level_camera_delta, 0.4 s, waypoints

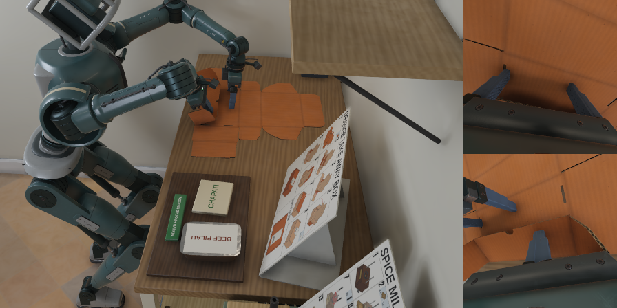R -70 934 1386, 40 89 23, -5 27 -96, 0. L 7 952 1499, -11 99 0, 3 0 -100, 110. Base. Camera 968, 1 63 77, 100 -1 0

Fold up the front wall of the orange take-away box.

R482482502499499502501 L496510500500500503501 B500500500
